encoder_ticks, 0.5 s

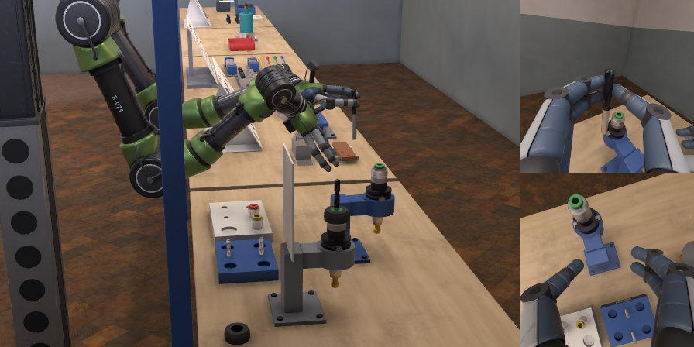R joints 12 13 118 38 -94 97, 617 -270 1064, 53 -14 -83, -26 -96 0, 63, tips 0 -41 145, 12 39 146, -12 40 147. L joints -22 24 90 70 -58 33, 701 -165 1171, 81 -58 -7, -58 -81 -1, 6, tips 0 13 145, 12 -10 145, -12 -10 146. Torso joints 667. Base. Camera 152 -1965 1640, 16 93 -33, 98 -18 -1
2185,2199,3393,2486,975,3153,63,0,-41,145,12,39,146,-12,40,147,1793,2326,3068,2844,1383,2421,6,0,13,145,12,-10,145,-12,-10,146,667,0,0,2048

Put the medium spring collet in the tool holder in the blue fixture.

2356,1899,3604,2497,1117,3241,64,0,-41,145,12,40,146,-12,40,147,1728,2443,2861,2840,1465,2362,0,0,1,140,12,-1,141,-12,2,141,667,0,0,2048
